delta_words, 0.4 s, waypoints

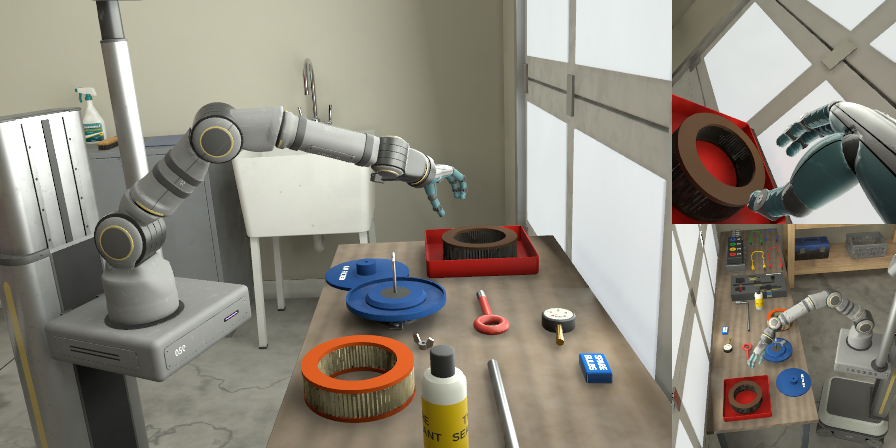R 207 337 1281, 32 91 26, 69 -41 59, 47, tips 13 9 105, 17 70 105, 3 69 105. Base. Camera 495, -2 27 96, 100 8 0

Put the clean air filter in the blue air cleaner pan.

R left 93 up 13 near 137 cw 14 open 1t500500500i500500500m500500500 B500500500
